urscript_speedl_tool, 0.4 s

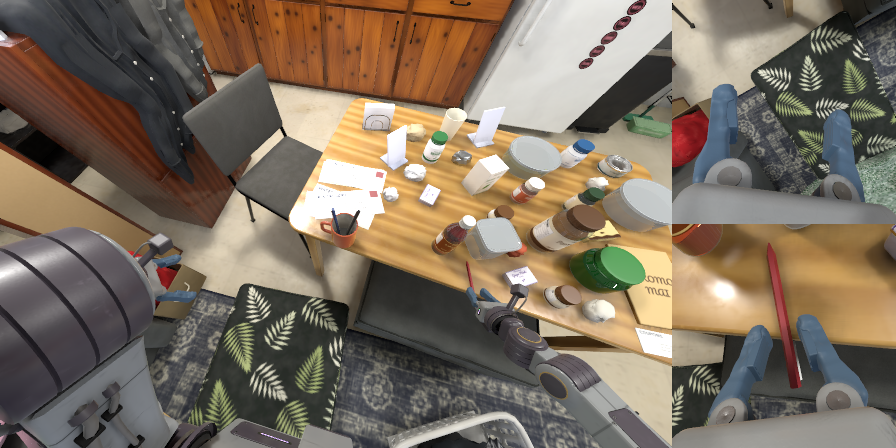R 398 647 119, 6 68 73, 100 0 -8, 22. L -318 456 115, 21 93 31, 53 15 -83, 72. Base. Camera 672, 0 89 47, 100 0 0

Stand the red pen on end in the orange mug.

speedl(in_tool([-0.045, 0.001, 0.000, 0.00, -0.02, 0.00]), a=5) # right
rq_move(255) # right
speedl(in_tool([0.000, 0.000, 0.000, 0.00, 0.00, 0.00]), a=5) # left
rq_move(0) # left
set_base([0.000, 0.000, 0.000])
